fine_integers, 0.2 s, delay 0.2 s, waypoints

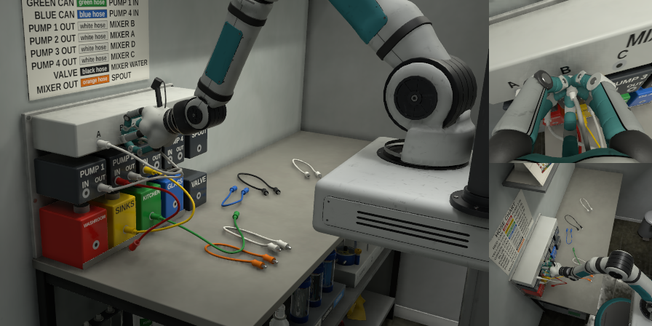R 760 -103 300, 92 -10 -37, -38 -37 -85, 12, tips 0 -11 145, 11 -3 146, 8 13 146, -10 13 146, -12 -3 145. Base. Camera -108 931 641, 45 -84 -29, -88 -48 3
75975,-10319,29957,-17954,13065,-13074,1206,0,-1081,14505,1136,-257,14643,821,1254,14627,-1017,1273,14583,-1223,-283,14468,0,0,0

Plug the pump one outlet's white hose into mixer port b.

76246,-10399,30157,-17920,12997,-13122,52,0,122,13802,-858,359,13341,-370,-455,13427,150,-359,13476,582,194,13372,20,51,3
